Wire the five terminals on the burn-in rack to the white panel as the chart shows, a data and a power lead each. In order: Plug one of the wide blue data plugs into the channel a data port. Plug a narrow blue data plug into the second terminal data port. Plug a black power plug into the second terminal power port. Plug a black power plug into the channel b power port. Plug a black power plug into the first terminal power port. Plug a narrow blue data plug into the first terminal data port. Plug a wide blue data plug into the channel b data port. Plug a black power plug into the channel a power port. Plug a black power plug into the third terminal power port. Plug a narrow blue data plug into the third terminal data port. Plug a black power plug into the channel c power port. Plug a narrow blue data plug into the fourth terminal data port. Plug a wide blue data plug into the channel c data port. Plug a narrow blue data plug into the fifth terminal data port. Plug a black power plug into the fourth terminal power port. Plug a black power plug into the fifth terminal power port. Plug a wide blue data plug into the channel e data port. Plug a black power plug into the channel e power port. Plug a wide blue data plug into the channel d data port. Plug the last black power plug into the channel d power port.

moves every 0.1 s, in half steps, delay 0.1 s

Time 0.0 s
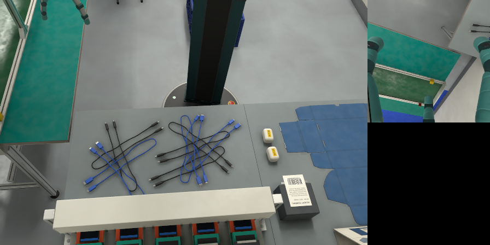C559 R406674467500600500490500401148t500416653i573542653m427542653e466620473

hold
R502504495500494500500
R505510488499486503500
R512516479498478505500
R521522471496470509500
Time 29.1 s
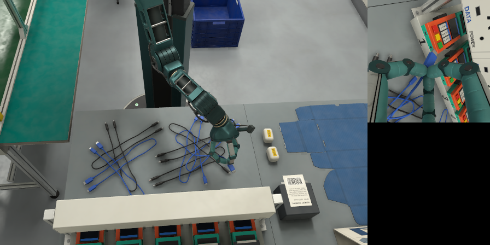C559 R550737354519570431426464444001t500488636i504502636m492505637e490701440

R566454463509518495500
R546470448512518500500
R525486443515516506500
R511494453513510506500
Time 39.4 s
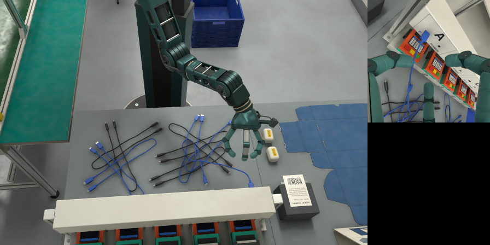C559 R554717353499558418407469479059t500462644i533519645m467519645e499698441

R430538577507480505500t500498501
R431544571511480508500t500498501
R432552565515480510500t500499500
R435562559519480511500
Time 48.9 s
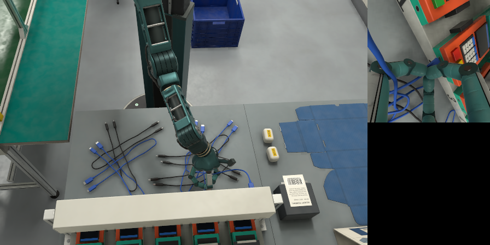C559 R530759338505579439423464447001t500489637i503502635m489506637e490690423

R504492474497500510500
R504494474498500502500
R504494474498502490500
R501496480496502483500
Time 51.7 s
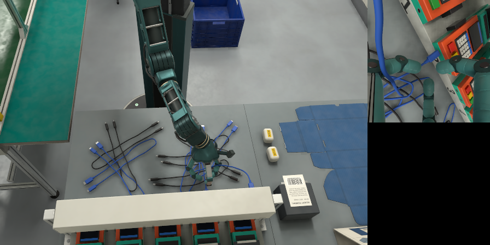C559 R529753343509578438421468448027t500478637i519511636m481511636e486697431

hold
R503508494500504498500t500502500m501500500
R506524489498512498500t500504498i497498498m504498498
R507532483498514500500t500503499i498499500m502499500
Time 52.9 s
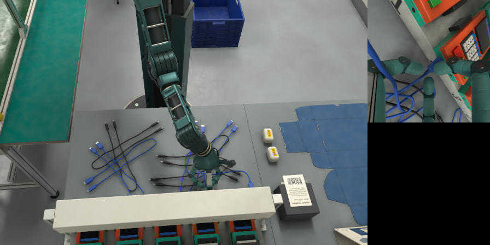C559 R530760338505577437417468454021t500481636i516509636m484509636e489693426

R500500500t500505500i496498500m504498500
hold
Rt500505500m504498500
Rt500504500i496498500m504498500
Rt500504500i496498500m504498500
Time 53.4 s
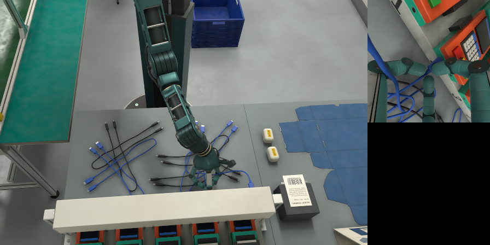C559 R530760338505577437417468454012t500487636i512507636m488507636e489693426

Rt500504500i496498500m504497500
Rt500504500i496498500m504497500
Rt500502500i496498500m500500499
Rt500501499i499500499m502499498
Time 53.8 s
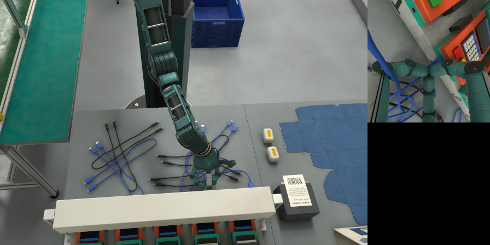C559 R530760338505577437417469454004t500490637i508505637m491505638e489693426

Rt500504497i495497497m506496496
Rt500507495i493496494m510494493
Rt500506496i494497496m508495495
Ri495497496m509495493
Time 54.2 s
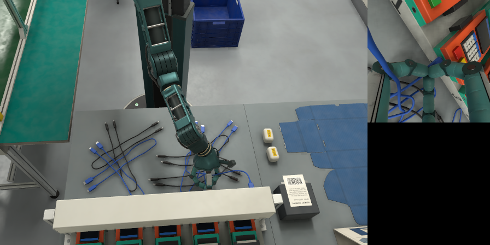C559 R530760338505577437417468454001t500491637i506503635m491505637e489693426

hold
Rt500507495
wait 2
R499496494
R497494492
R497492490i494497496
Rt500508495i493496495m510494492
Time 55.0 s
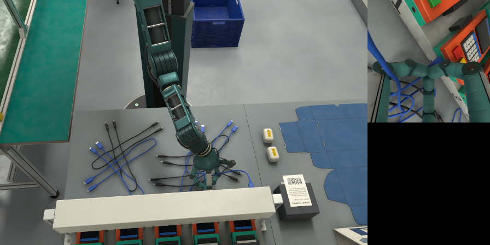C559 R530759338505578437417469454001t500491637i506503635m491505637e489693426

Rt500508494i492496494m511493491
Rt500509494m512493491
R501498492500500502500
R501498494498500512500
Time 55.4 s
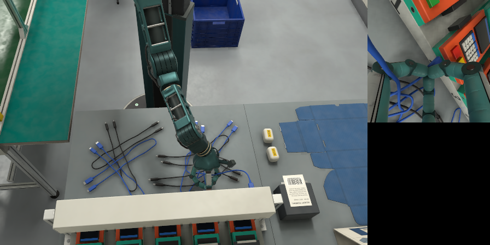C559 R530759338505578437417469454001t500491637i506503635m491505637e489693425

R503496494497500522500
R504496486497500520500
R503496480498500512500
R502496476
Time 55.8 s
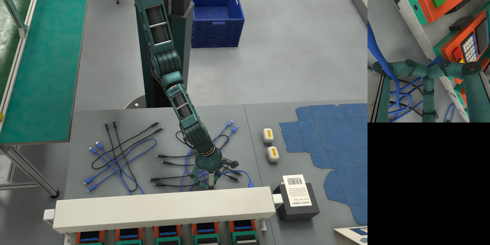C559 R530760338496578437422459454001t500491637i505503635m491505637e492690424

R502494474
R502494474497500493500
R502494474498500488500
R502494474497500481500
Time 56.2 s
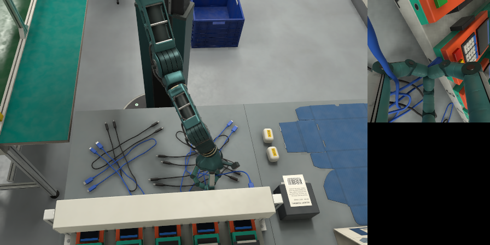C559 R530760338496578438421459454001t500491637i505503634m491505637e493689423

R500492474497502477500
R500492474497502477500
R500494474499500478500
R500494474499500480500
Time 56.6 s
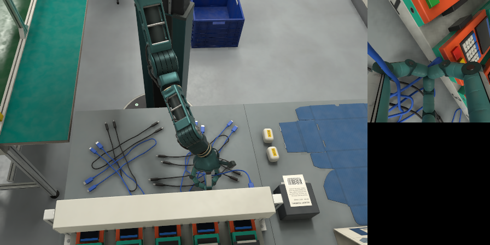C559 R530760338508578438416473454001t500490637i505503634m491505637e488691424

R500494474499500482500
hold
R502494474496502497500
R502494474495502509500
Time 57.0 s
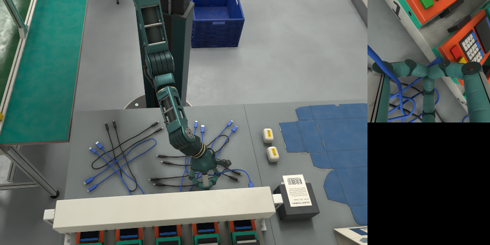C559 R530760338516578440414481453001t500490637i505503634m491505637e486692423

R503494476493502517500
R503494482495502518500
R501494492496500514500
R500496498497500508500
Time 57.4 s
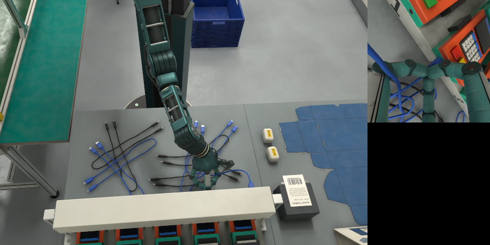C559 R530759338507578438416471454001t500491637i505503634m491505637e488692425

R500496502
R499496504
hold
Rm511494491
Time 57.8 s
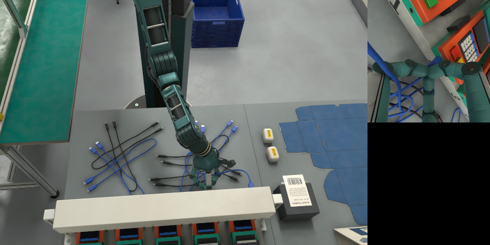C559 R530759338506578437417469454001t500491637i505503635m491505638e488693426

Ri492495493m512493490
hold
Rt500506494i495497495m508495492
R502498502t500497498i504503499m499500496
Rt500489500i512507501m491505498
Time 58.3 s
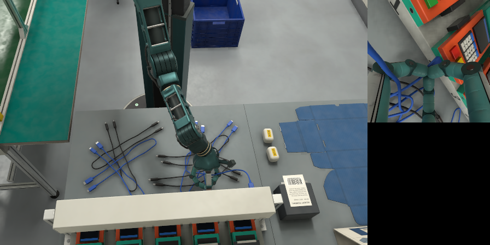C559 R530759338506578437417469454001t500490637i505503635m491505637e488693426

Rt500487501i513508502m490506499
Rt500490500m490506501
Rm495503501
R498500498t500499500m499501501
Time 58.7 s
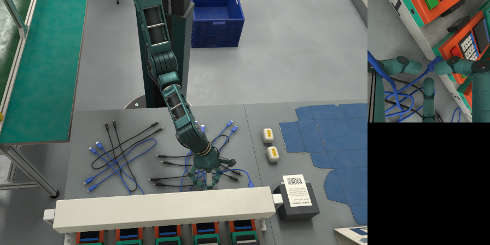C559 R530759338506578437417469454027t500478636i518510636m481511636e489693426

hold
R497496504t500501500
R498490512
R499478520
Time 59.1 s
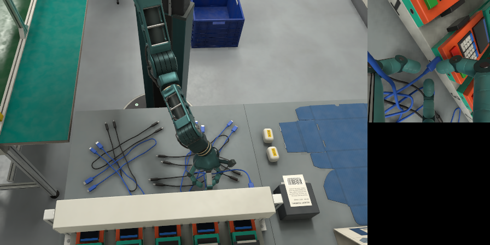C559 R530758339506578437417469454028t500478636i519511636m481511637e488694428

R498466524
R497474518
R499490508
hold
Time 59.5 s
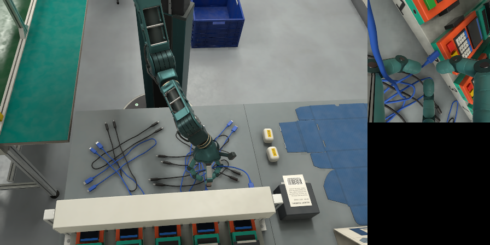C559 R529753343506577437417469454027t500478636i519511636m481511637e487698432

hold
R500500500
Rt500498500i502501500m499501500
Rt500492500i507504500m494504500
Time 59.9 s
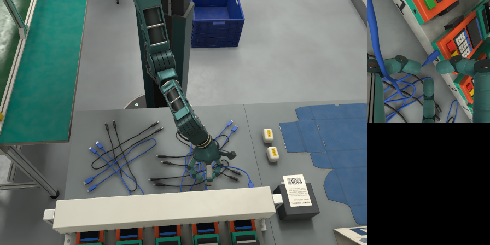C559 R530753343506578437417469454027t500478636i519511636m481511637e487698432

Rt500488503i511506504m489506504
R502498502t500487508i514508511m486508511
Rt500483516i513507514m487507514
R500500500t500482512i516509511m484509511
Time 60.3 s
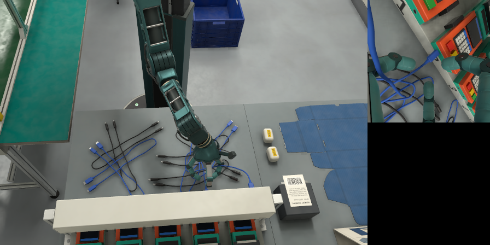C559 R530753343506578437417469454056t500465642i531518644m469518644e487698432

Rt500486507i512507506m488507506
hold
hold
hold
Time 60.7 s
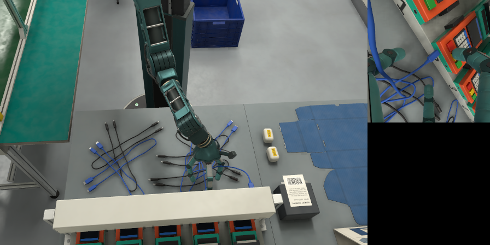C559 R530753343506578437417469454087t500448653i545526652m455526653e487698432

hold
R500498502
R498496502
R497496504
R499494504
